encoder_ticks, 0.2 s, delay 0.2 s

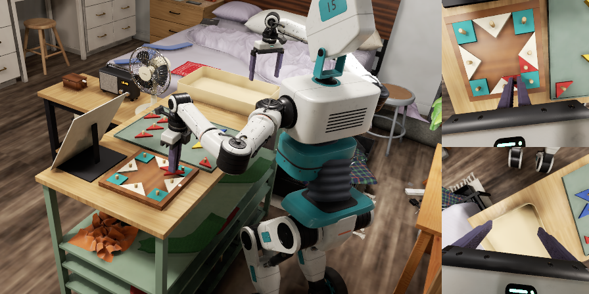R joints 107 11 -87 60 -79 104 -129, 544 -70 961, 0 0 -100, 0 100 0, 128. L joints 88 133 -81 129 -86 92 33, 166 529 836, 6 4 -100, 59 -81 0, 10. Torso joints 231. Base. Camera -965 1003 1687, 74 -43 -52, -46 -89 8
3263,2177,1060,2732,1153,3227,576,128,3048,3559,1128,3519,1067,3090,2425,10,231,0,0,2048

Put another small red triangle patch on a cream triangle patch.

3264,2176,1060,2730,1154,3228,575,128,3045,3563,1080,3529,1037,3049,2429,0,230,0,0,2048
